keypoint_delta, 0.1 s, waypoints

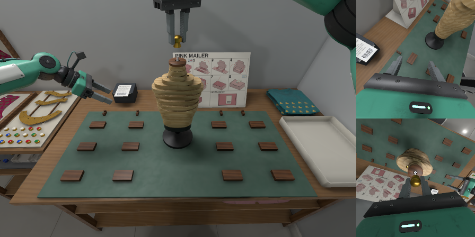R -2 147 481, -1 100 0, -86 -1 -50, 27. L -285 379 524, 66 71 24, 37 -4 -93, 72. Base. Head 0 44. Camera 1397, 0 70 72, 100 0 0

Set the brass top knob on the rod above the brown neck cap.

R501500500477500488523500514 L502498502498502496500503497 B500500500 E501500
